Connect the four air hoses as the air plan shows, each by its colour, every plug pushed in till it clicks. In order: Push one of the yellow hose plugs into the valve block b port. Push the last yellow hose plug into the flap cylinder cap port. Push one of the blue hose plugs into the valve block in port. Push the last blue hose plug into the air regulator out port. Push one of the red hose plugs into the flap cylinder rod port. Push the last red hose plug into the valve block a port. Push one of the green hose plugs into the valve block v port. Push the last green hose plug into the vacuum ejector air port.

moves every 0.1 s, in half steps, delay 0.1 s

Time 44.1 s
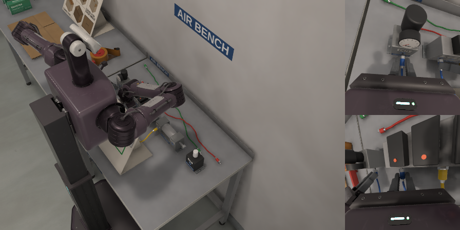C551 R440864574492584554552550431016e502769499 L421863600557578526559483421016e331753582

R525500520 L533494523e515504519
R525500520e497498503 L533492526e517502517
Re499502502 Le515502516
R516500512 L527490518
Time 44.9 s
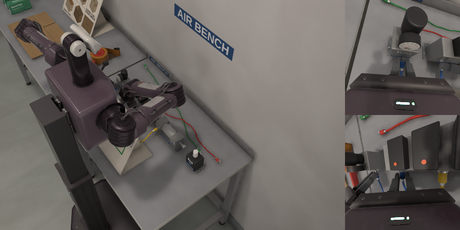C551 R441864575493583555552550431016e503769499 L423864601557578526559483421014e334751585

R494498492
hold
R494498492
hold
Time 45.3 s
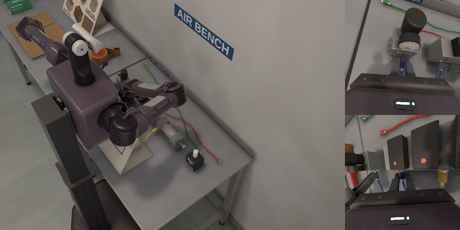C551 R441864575494583555552550431016e502769499 L423863601558577527559483421014e334751585

R492498493499500502500
hold
R491498492 L497498495
hold
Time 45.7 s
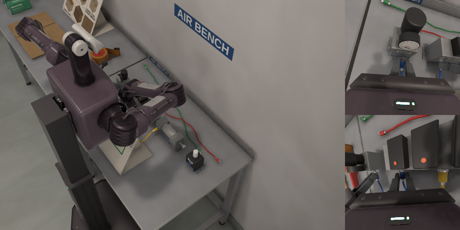C551 R441864575494583555551550430016e502769499 L422863601559577527559483421014e333751585

L497498495
hold
hold
R492498493499498502515
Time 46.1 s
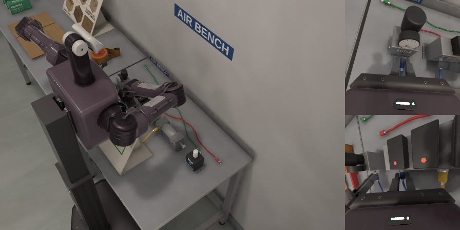C551 R441864575494583555551550430016e502769499 L422863600559577527559483421014e333750585

R495498493499498502511
R497498495
hold
R501498498
hold
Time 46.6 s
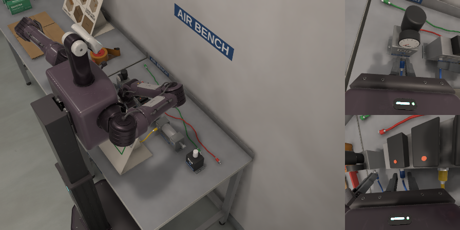C551 R440864574493583555552550430027e502769499 L421863600559577527559483421014e333750585

hold
hold
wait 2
L501498498
L504498501
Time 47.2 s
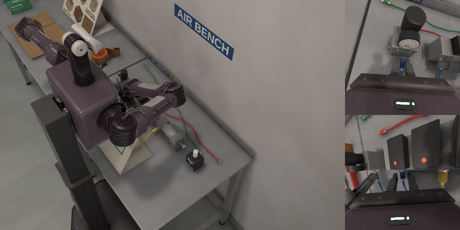C551 R441864575493583555552550430027e502769499 L422863600559577527559483421014e333750585

L506498502
L506498502
L504498501
L506498502
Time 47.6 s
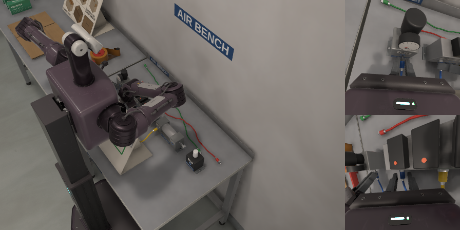C551 R441864575493583555552550430027e502769499 L423863601558577527559483421014e334751585

hold
L507498504
hold
hold
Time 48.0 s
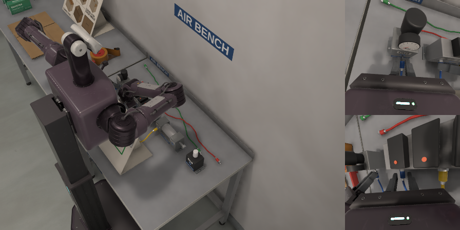C551 R440864575493583555552550430027e502769499 L423863601558577526559483421014e334751586

hold
L506498505
L506496505
L505496504
L507494504
hold
L509496502
hold
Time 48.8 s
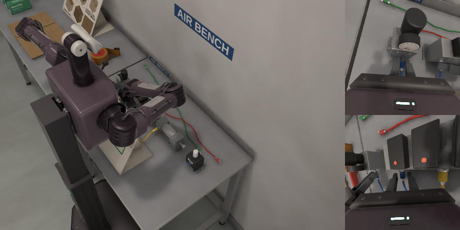C551 R441864575493583555552550430027e502769499 L423863601558578526559483421014e334751585

L507496501
L507498501
L509500502
L507500504
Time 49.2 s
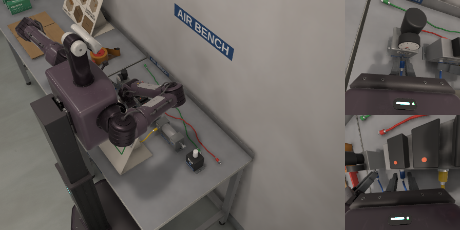C551 R441864575493583555552550430027e502769499 L423863601558577526559483421014e334751586

L505498504
L503498505
L503498508
L503496508
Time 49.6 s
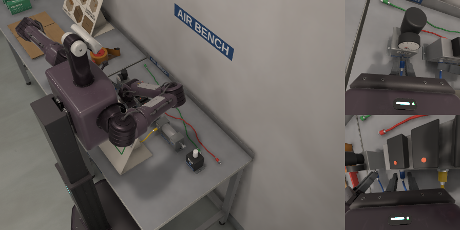C551 R441864575493583555552550430027e502769499 L423863601558577526559482421014e334751586

L502494510
hold
L502492510
L505492507
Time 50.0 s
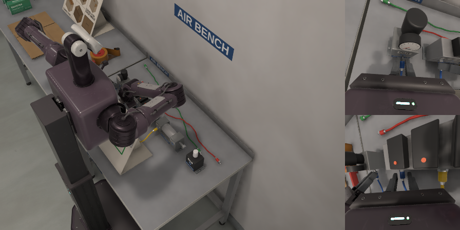C551 R441864575493583555552550430027e502769499 L422863602558577526558482421014e334751585

L506498502
L504498501501498498500
L504498501
L506498502
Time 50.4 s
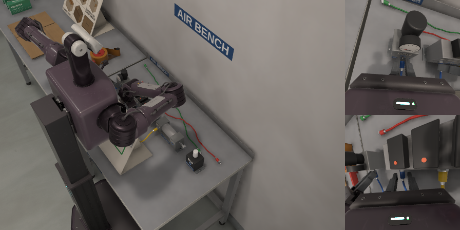C551 R441864575493583555552550430027e502769499 L423863602558577526559482421014e334751585

L506498502500500500500
L507498504
hold
hold
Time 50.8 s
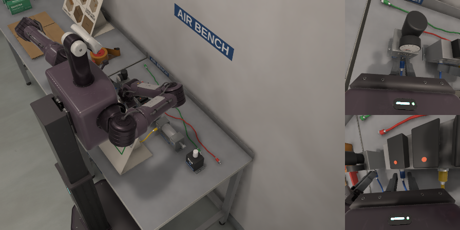C551 R440864575493583555552550430027e502769499 L423863602558577526559482421014e334751585

L507500501
L507500504
L505498504
hold
hold
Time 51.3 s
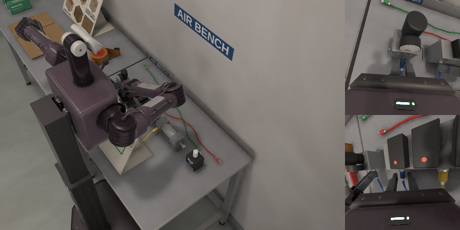C551 R441864575493583555552550430027e502769499 L423863602558577525559482421014e334751585

L506496505
hold
hold
L506496505501500498500
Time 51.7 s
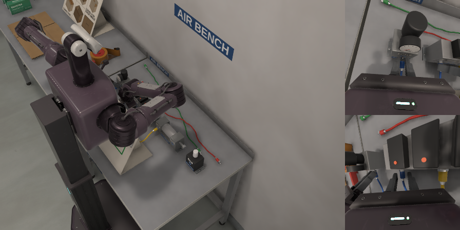C551 R441864575493583555552550430027e502769499 L423863602558578525559482421014e334751585

L509496505
L509496505500500500500
L508498507
L506498505
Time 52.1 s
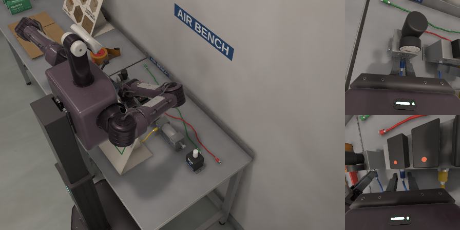C551 R440864575493583555552550430027e502769499 L423863602557579524558481421014e334751585

hold
L505496504
hold
hold
L506496505
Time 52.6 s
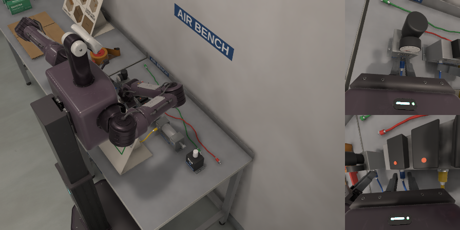C551 R441864575493583555552550430027e502769499 L423863602557579524558481421014e333750585

L506496505501500498500
L509498505
L509498505500500500500
L508496507
L507498504
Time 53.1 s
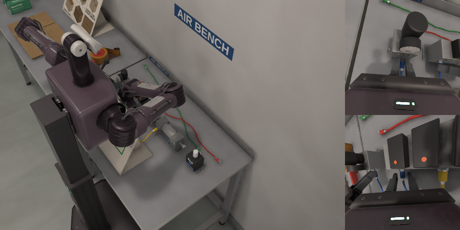C551 R440864575493583555552550430027e502769499 L423863602557579523558481421014e334750585

L506498502503498497500
L507498501
hold
hold
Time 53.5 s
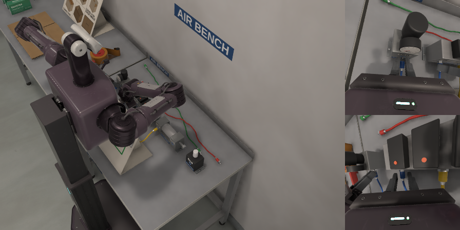C551 R441864575493583555552550430027e502769499 L423863602557579523558481421014e333750585

L509496502
L507496501
L508498499
L510498498
L511498496
L511500496
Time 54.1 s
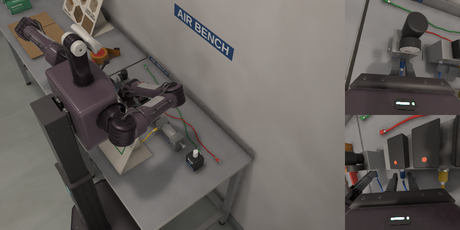C551 R440864575493583555552550430027e502769499 L423863602556579524559481421014e334750585

L511502496
L510504495500502497500
hold
L510504495
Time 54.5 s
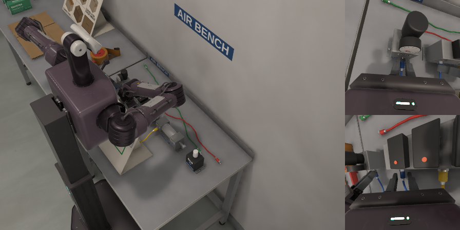C551 R440864575493583555552550430027e502769499 L423863602557579524559481421014e334751586

L508504497
L507502498
L507500498500502500500
L506498500
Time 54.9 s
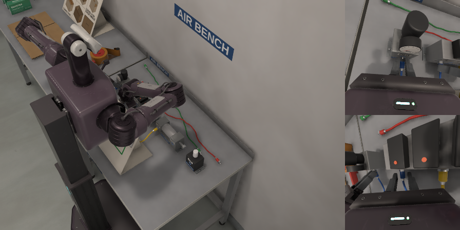C551 R441864575493583555552550430027e502769499 L423863602557579524559481421014e334751586

L507496501503500500500
L507496501503500500500
L506496502
L505496504
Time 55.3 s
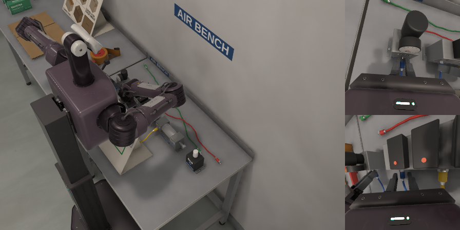C551 R441864575493583555552550430027e502769499 L423863602556579524559482421014e334751586

hold
L505496507
L503494508
L502492510
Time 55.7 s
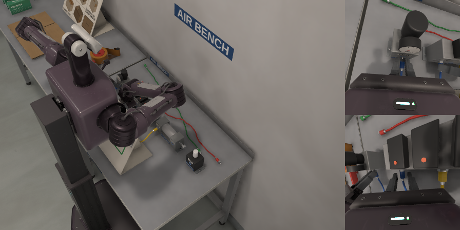C551 R441864575493583555552550430027e502769499 L423863602556579523558482421014e334751586

hold
L504490511
L504488511
L504486511
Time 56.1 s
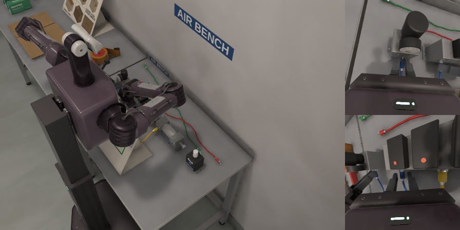C551 R441864575493583555552550430027e502769499 L423863602556580522558482420014e334750585

L505488510505498497500
hold
L506494508
L508494507503498497500
L506496505
L506496505501498496500
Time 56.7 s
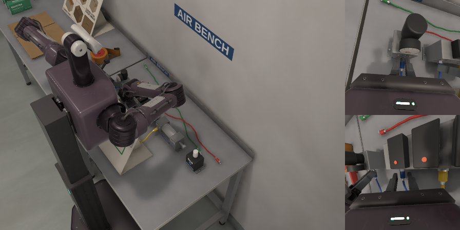C551 R440864575493583555552550430027e502769499 L423862603556580523558482421014e333750585

hold
L507496504
L510498501
hold
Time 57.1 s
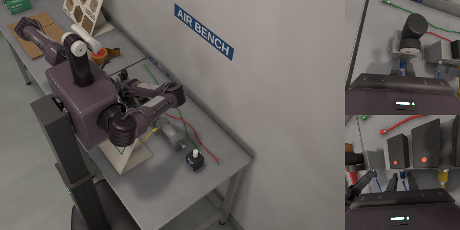C551 R441864575493583555552550430027e502769499 L423862603557579523558481421014e333750585

L510500498
L512500495
L512502495
L514504493
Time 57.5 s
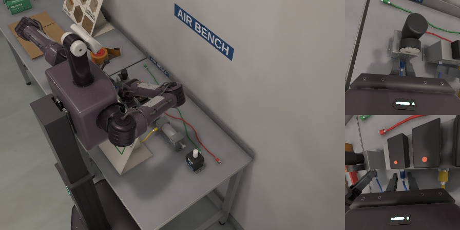C551 R440864575493583555552550430027e502769499 L423862602556579524559482421014e334750585

L511502494
L508496497
L507494498502502501500
L508494499504502501500
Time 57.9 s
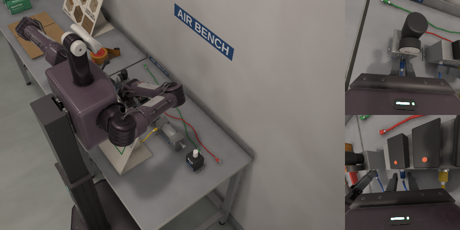C551 R441864575493583555552550430027e502769499 L424863602556579524559482421014e334751586

L507494501
L507494501504502498500
hold
L507496504504500498500
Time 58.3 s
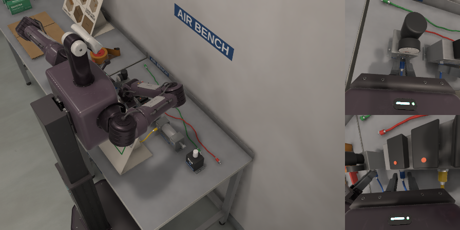C551 R441864575493583555552550430027e502769499 L424863602555580525559485421014e334751586

L509496505
hold
L509498502
L509500502
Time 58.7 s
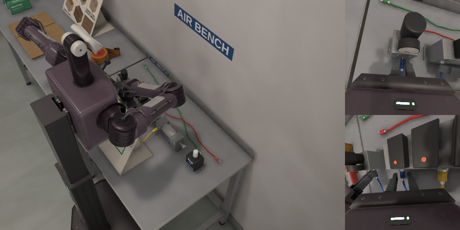C551 R441864575493583555552550430027e502769499 L424863602554580525559485420014e334751586

L509504502
hold
L507506501
L506500502
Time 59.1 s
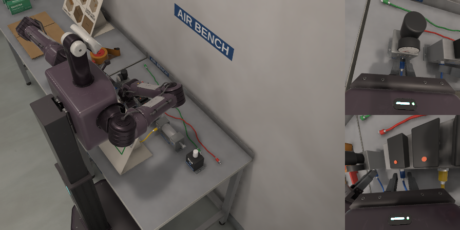C551 R440864575493583555552550430027e502769499 L424863602555579526559486420014e335751586

L506498502
hold
L506496502
hold
L505498504
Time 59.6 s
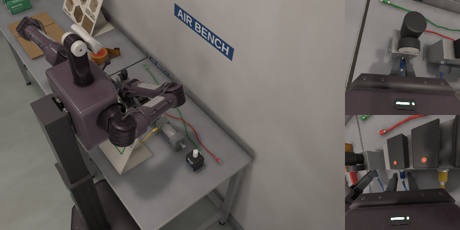C551 R441864575493583555552550430027e502769499 L424863602555580526559485420014e335751586

L505500504
L503502505
L502504507503500500500
hold
L499506510
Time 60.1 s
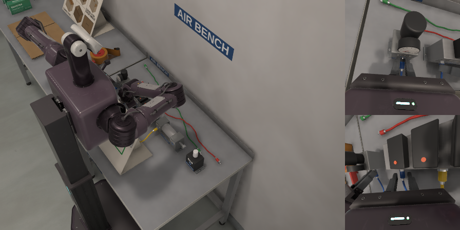C551 R441864574493583555552550430027e502769499 L424863602555579526558485420014e335751586

L498506511
L497506513
L497504513502498501500
L498502511500496500500
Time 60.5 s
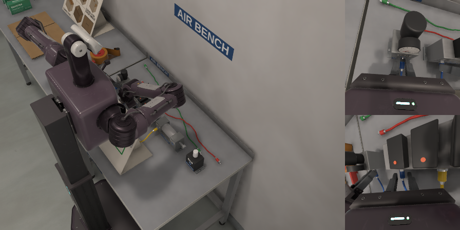C551 R441864574493583555552550430027e502769499 L424863602556579525557485419014e335751586

L501500508498496499500
L502496507497496497500
L503494505498496496500
L505494504
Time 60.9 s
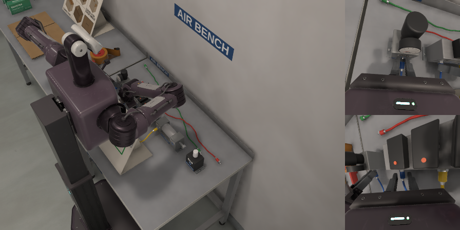C551 R441864575493583555552550430027e502769499 L424863603557579522557482420014e334750586

L503496505501498496500
L505496504
L506496505500498497500
L507498504
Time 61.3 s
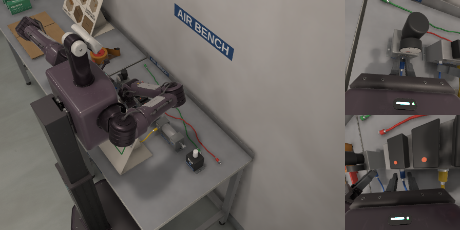C551 R440864575493583555552550430027e502769499 L424863602558579521557480421014e334750586

L509498505
hold
L507496504
hold
